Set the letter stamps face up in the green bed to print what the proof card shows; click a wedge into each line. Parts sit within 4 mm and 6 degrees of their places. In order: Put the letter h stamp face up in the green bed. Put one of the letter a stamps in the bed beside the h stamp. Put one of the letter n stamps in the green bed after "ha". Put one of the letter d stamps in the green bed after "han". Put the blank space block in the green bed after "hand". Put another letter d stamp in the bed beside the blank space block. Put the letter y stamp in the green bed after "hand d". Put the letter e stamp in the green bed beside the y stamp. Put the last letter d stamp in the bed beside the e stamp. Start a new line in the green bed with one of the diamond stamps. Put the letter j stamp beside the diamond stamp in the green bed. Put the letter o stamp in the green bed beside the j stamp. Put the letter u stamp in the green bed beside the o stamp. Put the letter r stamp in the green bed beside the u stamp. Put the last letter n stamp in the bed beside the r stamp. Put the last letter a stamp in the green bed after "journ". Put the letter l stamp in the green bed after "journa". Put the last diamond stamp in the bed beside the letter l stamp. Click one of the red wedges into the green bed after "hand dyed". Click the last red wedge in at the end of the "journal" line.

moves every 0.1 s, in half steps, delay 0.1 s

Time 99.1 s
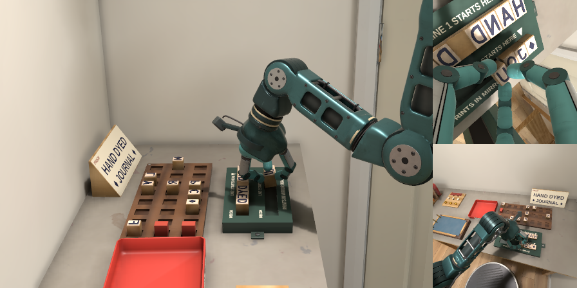C522 R521636547516585551583461540019t500479652i510506649m482511652e576600484

R500504500501500512500
R506504499501500522500
R510506501501500528500t500504499m505496498
R510510503499500522500t500501500m502499500
R505510507501500510500t500499500i501500500m499500500
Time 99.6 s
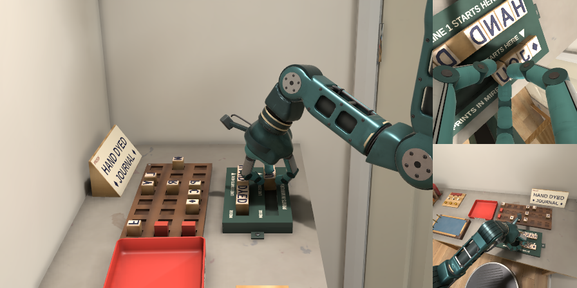C522 R522638547503586551588473540019t500479652i510506649m482511652e580601481

R501508506i502501500m499501500
Rt500498499m498501499
R500500500500500502500t500498499i503502500
R500496500t500497500i503502501m497501500
R500484500500500500500i506503501m498501500
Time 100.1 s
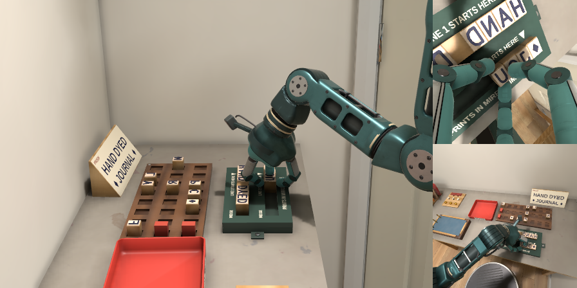C522 R522639548500586551588476540025t500476652i512507649m479512652e582601480

R498472500i507504502
R490468501i507504502
R476474499i505503502
R456482499
R436488501
